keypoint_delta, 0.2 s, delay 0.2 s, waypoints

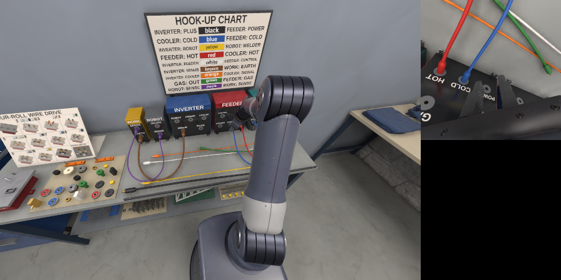R 133 571 613, -21 92 33, -56 16 -81, 27. Base. Head -8 48. Camera 718, 0 74 67, 100 0 0

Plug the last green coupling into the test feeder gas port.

R428504489459505474478496462 B500500500
